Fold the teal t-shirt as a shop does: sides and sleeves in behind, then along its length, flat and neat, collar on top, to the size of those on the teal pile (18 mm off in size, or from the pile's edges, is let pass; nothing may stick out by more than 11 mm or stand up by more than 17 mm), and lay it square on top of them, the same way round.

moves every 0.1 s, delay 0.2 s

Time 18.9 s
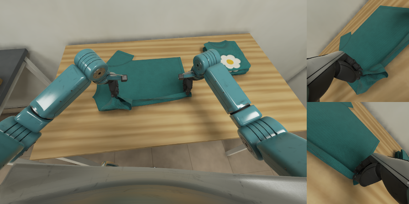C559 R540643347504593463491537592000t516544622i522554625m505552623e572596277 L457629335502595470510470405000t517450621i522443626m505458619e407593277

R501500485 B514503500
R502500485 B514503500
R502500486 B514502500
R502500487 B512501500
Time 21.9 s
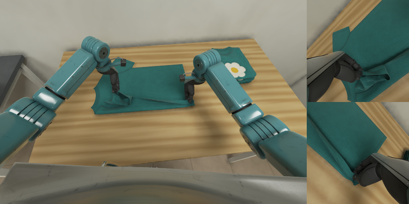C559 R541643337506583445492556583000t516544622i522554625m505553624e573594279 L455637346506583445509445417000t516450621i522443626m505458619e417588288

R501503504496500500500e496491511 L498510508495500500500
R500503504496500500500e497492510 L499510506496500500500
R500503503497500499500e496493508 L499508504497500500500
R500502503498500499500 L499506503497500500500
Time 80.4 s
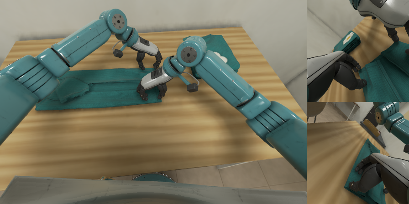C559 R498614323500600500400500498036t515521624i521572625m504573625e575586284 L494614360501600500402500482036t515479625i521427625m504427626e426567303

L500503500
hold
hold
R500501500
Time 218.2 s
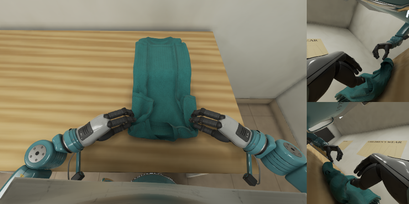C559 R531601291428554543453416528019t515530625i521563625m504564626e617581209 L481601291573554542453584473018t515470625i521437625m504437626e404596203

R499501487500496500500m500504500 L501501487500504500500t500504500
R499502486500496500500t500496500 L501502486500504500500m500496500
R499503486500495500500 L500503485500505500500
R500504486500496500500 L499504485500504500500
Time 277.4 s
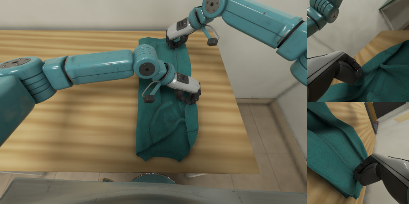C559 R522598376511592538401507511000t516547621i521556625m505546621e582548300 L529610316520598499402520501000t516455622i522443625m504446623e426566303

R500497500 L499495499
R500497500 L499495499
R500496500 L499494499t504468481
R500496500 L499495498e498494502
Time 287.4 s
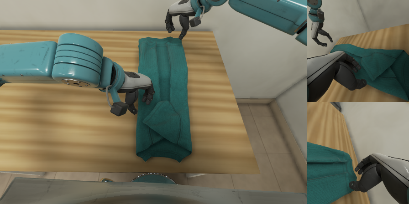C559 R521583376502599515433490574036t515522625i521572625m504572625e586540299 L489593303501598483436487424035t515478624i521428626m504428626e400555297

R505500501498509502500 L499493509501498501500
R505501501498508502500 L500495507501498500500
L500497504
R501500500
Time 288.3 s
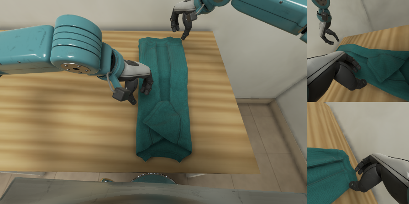C559 R524583376499599510448491585036t515522625i521572625m504572625e587539299 L489589308500599485439488422035t515478624i521428626m504428626e401552298

R501500501499504501500t501508498i500496499m500497499 L500493515502497501500t501488497i500508498m500505498
R502500501499504501500t501515496i500490498m500495499 L500492517503496501500t500505501i500498500m500500501
R501500502498504502500t500499500i500499500m500500501 L500491519504496500500i500498501m500500501
R501501502498505502500t499493502i500503501m500500501 L499491521504496500500
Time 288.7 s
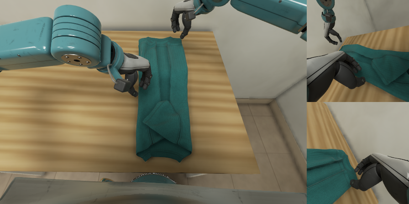C559 R524583376499600509452492587027t515528624i521569625m504570625e587538299 L488587313500599487442490419023t515470623i521433624m504431624e402550299

R501501502498506502500 L499491523504495500500e503491503
R501502502498506502500i500503501 L500492526504494500500
R501502502497506502500 L500493527504494500500
R501502502497506502500 L500495528505494501500
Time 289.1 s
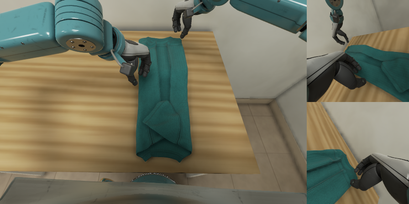C559 R524584377497600506459493591026t515527624i521568625m504569625e586538299 L488583322500600493447494415028t515475624i521431625m504432625e403547300

R501502502498507502500 L500497530505494500500
R501503502498507502500 L501499532502492498500
R501503502497507502500 L501501533500491497500
R501504502497507502500 L501503534499490496500
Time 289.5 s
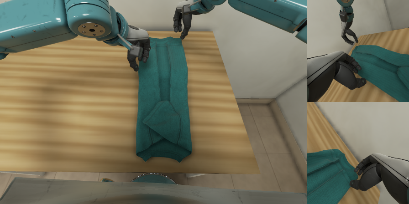C559 R525584378494600503468495595029t515525625i521569626m504569625e585539300 L488581335500600499455499411029t515475624i521431625m504432625e405546302

R501504502497508502500 L501503534499490496500
R501505502497508502500 L501504535499490496500e512500505
R500504502497507503500 L502505534499490496500e513499505
R501505502498507503500 L502506533499490496500
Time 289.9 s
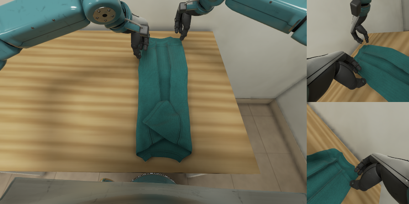C559 R525586378491600499479499598029t515525625i521569626m504569625e583539300 L489582349505600498469500405029t515475624i521431625m504432625e410547304

R501505501498506502500 L502506531499491497500
R501506501498505501500 L501507529499491497500
R500506502499503501500 L500507528500492497500
R500508502 L500509528500495498500
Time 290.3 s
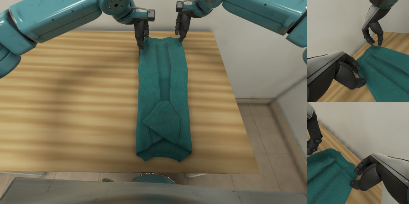C559 R525588379487599497489502599029t515525625i521569626m504569625e582540301 L490584364511599497482499402029t515475624i521431625m504432625e416548306

R500509501 L501511527
R500510500 L501513522499500500500
R500510501 L500513516
R500509501 L500513509
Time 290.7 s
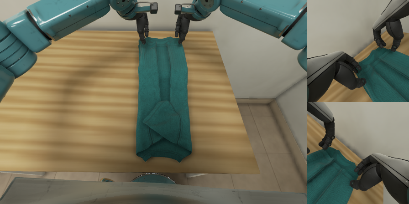C559 R525591380486599496492503600029t515525625i521569626m504569625e581542301 L490588376514599496490498401029t515475624i521431625m504432625e424549308

R500509500 L500514504
R500508500 L499514501500500500500
R500506501 L500512500
L500507500
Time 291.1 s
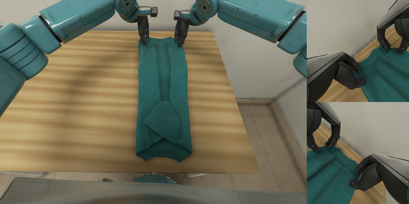C559 R525596380486599496492503600029t515525625i521569626m504569625e581544301 L490594380514599495490497401029t515475624i521431625m504432625e427551308

R500501500
hold
L500500500
hold
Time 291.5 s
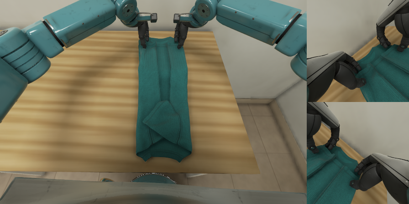C559 R525597380486599496492503600029t515525625i521569626m504569625e580545301 L490597380514599495490497401029t515475624i521431625m504432625e428553308

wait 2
L500501500
R500501500
R500502500 L501502500
R500502500
R499502500 L500502500
R499502500
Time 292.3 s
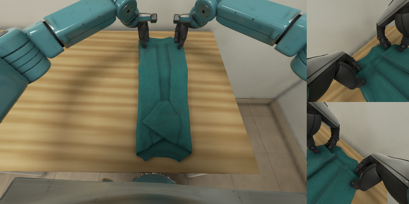C559 R525598380486599496492503600029t515525625i521569626m504569625e581545301 L490598380514599495490497401029t515475624i521431625m504432625e428553308

R499503500
L500501500
R500502499
R500502499
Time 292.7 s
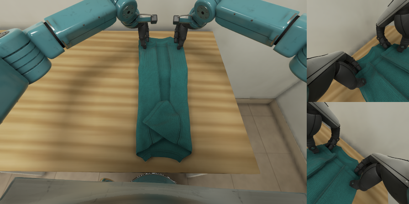C559 R525598380486599496492503600029t515525625i521569626m504569625e580546301 L490598380514599495490497401029t515475624i521431625m504432625e428553308

R500502500 L501501500
R500502500
R500502500 L500501500
R500502500t501499500
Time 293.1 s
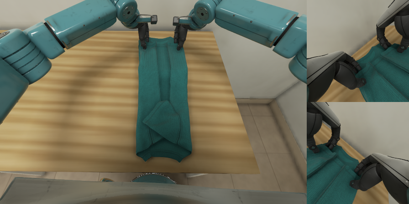C559 R525599380486599496492503600028t515525625i521569626m504569625e580546301 L490598380514599495490497401029t515475624i521431625m504432625e428554308

hold
Rt501499499
hold
Rt501499500 L500501500
R500502500t501499500
Rm500501500 L500502500
R500502500i500498499m500499500 L500502500t500499500i500502500m500501500
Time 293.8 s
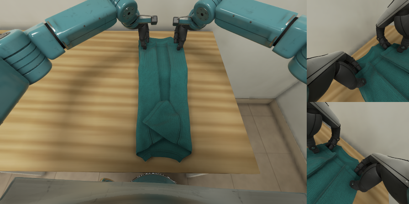C559 R525599380486599496492503600029t515525624i521569626m504568625e580546301 L490599380514599495490497401029t515475624i521431625m504432625e428554308

R500502499t500501500i500497499 Lt500496499i500503499m500502499
Rt501510498i500492498m500497499 L500501499t500499500i500501500m500502500
R500502498t502521495i500486497m500493498 Lt500495499i500503499m500502499
R500502498t504533488i499479493m500489496 L500500499t501483495i500511497m500505498
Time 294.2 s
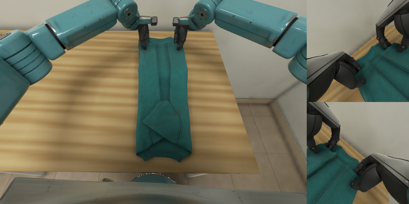C559 R525599380486599496492503600027t515525624i521567625m504568625e580546301 L490599380514599495490497401026t515474624i521433625m504433625e428554307

Rt504533485i499479491m500488496 L500500498t503469488i499520493m501510496
R500501499t503524488i499483493m500490497 Lt504465484i499523491m501512496
R500500499t503524488i499482492m500492498 L500500499t503475488m501510497
R501500499m501493498 L500500499t503476488i499518493m500508498
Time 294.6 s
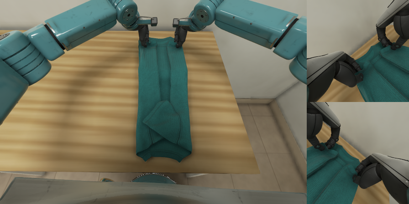C559 R525600379486599496492503600000t517542620i520556622m504559622e581547301 L490599379514599495490497401004t516459620i521443622m504438623e427554307

R500500498i499480492m501492498 L499501498t503475487i499519492m500508497
Rt502521490i497482492 Lt504474486i500521491m500509497
R500501498t502519491i496483493 L500500499i503522491m500509497
Rt502521490i495483492m500492497 L500500499t505473485i503523490m500510496
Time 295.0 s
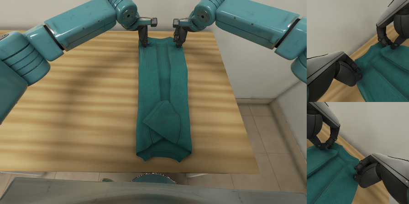C559 R525600378486599496492503600000t517545620i524555624m505555623e581546300 L490600379514599495490497401000t514457620i516442623m504443623e427554307

R500501498i493484494 L500500498t504472485i499524489m500510496
R500501498t503522489i493483492m500491496 Lt503471484m501510496
R501502498t504526485i495478489m501489495 L500501498i500524488
Rt506527485i499476488m501488495 L500501498t504470483i499525488m501511495
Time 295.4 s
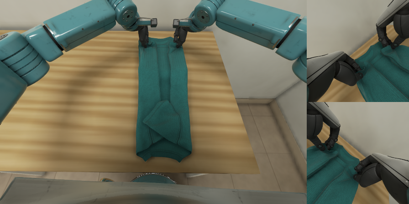C559 R525599378486599496492502600000t514546620i521554624m504556624e582546300 L490599378514599495490497401000t516457621i520443624m504444623e426555307

R501502499m501487494
R500502499 Li499525488
R501502499499501500500t506528484i498476487m502487494 Lt503469483
hold
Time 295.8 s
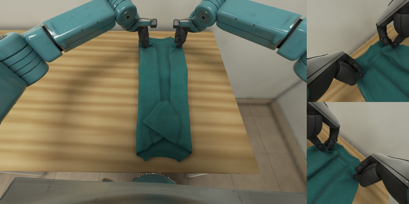C559 R525599377486599496492502600000t514546621i521554625m503555624e583546300 L490600378514599495490497401000t517457622i522443625m504445624e426555307

R501500499 L500498499i498525487m501511495
R500498498 L500496498i498526487
R500496497i498475487m500486493 L500494497t504469482
R500494497 L500493497
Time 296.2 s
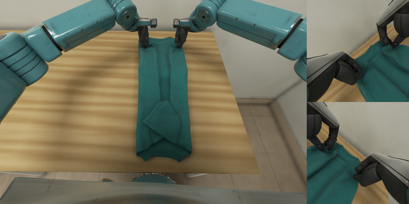C559 R525599377486599496492503600000t514546621i521554625m505556625e583546300 L490599377514599495490497401000t517457622i521443625m505445624e425555307

R500494497 L500493498m499512494
R500494498t506529483 L499494498
R500493498m502486493 L499495497t504468482
R500493497 L500494497
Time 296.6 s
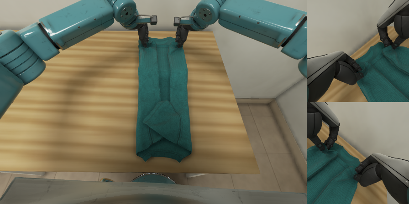C559 R525597376486599496492503600000t514546621i521553625m503555625e584545300 L490596376514599495490497401000t517457622i521443625m504446624e424554307

R500494497 L500494497i498527487
R501494498 L500494497
R500496498 Lt504467481
Li498527486m502511495
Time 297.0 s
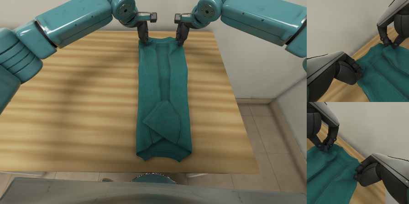C559 R525594375486599496492503600000t514546621i521553625m505556625e585544299 L490594375514599495490497401000t517458622i521443625m503447624e423553307

L500500500
hold
Li498527486m500511494
Lt503466480
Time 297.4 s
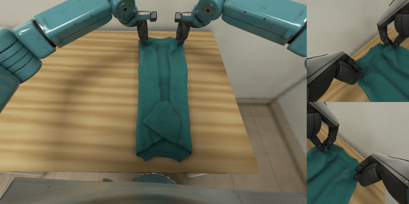C559 R525593374486599496492503600000t514546621i521553625m505556625e586544299 L490593375514599495490497401000t517458623i521444626m505447624e423552307

hold
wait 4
R500498498 L500498498
R500496495501500500500 L500496495501500500500
R500494493 L500494493
